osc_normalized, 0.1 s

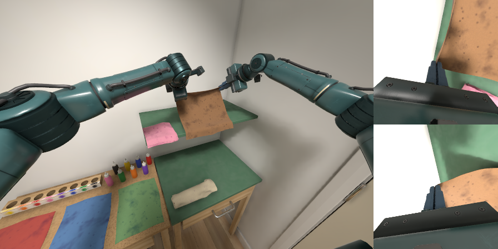R 703 -322 1308, 77 28 -57, -57 -10 -82, 2. L 660 -94 1304, 82 -11 -57, -58 -10 -81, 2. Base. Head -12 30. Camera 118 -19 1460, 85 -18 -50, -21 -98 0

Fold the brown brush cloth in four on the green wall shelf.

[0.034, 0.005, -0.025, 0.002, 0.007, 0.001, 1.00, 0.034, 0.006, -0.026, 0.000, 0.000, 0.000, 1.00, 0.000, 0.000, 0.000, 0.000, 0.000]
